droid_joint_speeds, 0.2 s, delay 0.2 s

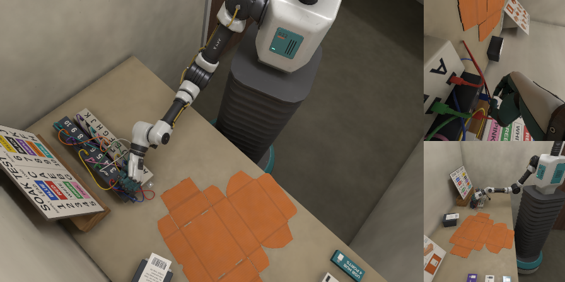R joints 19 14 76 34 -26 -92, 641 -348 926, 74 -48 -47, 57 82 5, 0, tips 18 35 106, 18 58 108, 7 43 75, -10 41 66, -21 39 60. Torso joints 458. Base. Camera 821 -30 2041, -41 -7 -91, -39 91 11

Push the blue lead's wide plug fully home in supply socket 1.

[0.06, 0.00, -0.10, 0.08, 0.03, -0.09, 1.00, 0.000, 0.000, 0.000, 0.000, 0.000, 0.000, 0.000, 0.000, 0.000, 0.000, 0.000, 0.000, 0.000, 0.000, 0.000, 0.000, 0.000, 0.000, 0.00]
